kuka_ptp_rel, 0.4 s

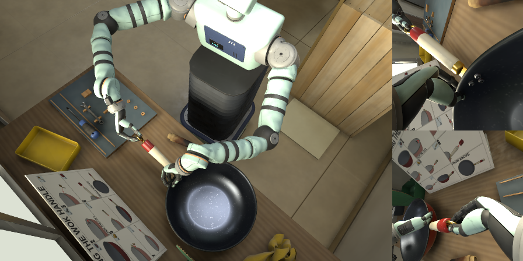R joints 87 60 -68 89 -76 40 -98, 642 -52 149, -9 98 -15, 68 -5 -73, 3, tips 13 32 105, 17 46 106, 3 49 106. L joints 76 36 -31 75 86 -91 -31, 701 138 82, 46 28 -84, -11 96 26, 0, tips 13 -34 103, 18 -43 105, 3 -43 103. Torso joints 130. Base. Camera 905 306 1070, -39 -20 -90, -55 83 6

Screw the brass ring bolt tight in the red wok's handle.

R: PTP_REL {A1 6.41, A2 -4.15, A3 -4.49, A4 -11.06, A5 9.73, A6 23.52, A7 25.93}
R: GRIP(0.0)
R: SET_thumb({thumb_x 1.7, thumb_y 11.3, thumb_z -5.7})
R: SET_index({index_x -0.5, index_y -7.1, index_z -3.8})
R: SET_middle({middle_x 0.9, middle_y -2.1, middle_z -2.4})
L: PTP_REL {A1 0.03, A2 -0.04, A3 -0.01, A4 -0.10, A5 -0.01, A6 0.02, A7 -0.05}
L: GRIP(0.4)
